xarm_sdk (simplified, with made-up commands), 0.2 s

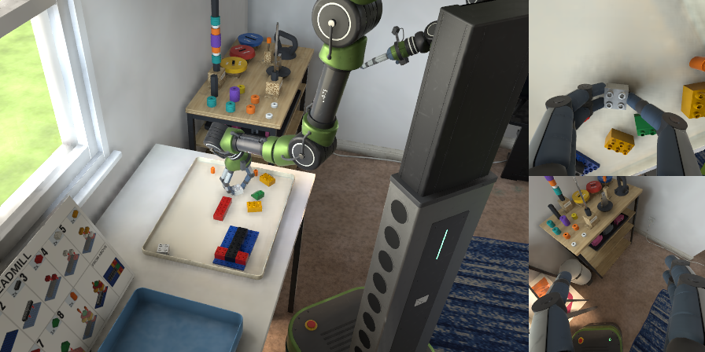R 512 -273 328, 72 1 -69, 1 -100 0, 126, tips 0 -75 146, 12 74 147, -12 74 147. L 411 333 26, 0 2 -100, 3 -100 -2, 25, tips 0 20 144, 12 -22 146, -12 -22 146. Base. Camera -812 876 1166, 69 -36 -63, -44 -90 4
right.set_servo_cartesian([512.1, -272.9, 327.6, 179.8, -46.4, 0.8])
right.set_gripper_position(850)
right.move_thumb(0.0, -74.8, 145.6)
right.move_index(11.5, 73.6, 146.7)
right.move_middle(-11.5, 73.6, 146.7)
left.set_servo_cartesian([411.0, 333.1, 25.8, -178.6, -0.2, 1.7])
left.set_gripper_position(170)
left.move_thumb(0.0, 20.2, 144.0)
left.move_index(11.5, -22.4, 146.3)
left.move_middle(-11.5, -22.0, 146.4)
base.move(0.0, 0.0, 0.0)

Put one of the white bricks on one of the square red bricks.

right.set_servo_cartesian([512.0, -272.9, 327.7, 179.9, -46.5, 0.8])
left.set_servo_cartesian([410.7, 332.5, 30.2, -178.6, -0.2, 1.7])
left.set_gripper_position(69)
left.move_thumb(0.0, -4.7, 132.3)
left.move_index(11.5, -1.4, 138.4)
left.move_middle(-11.5, 0.0, 138.4)
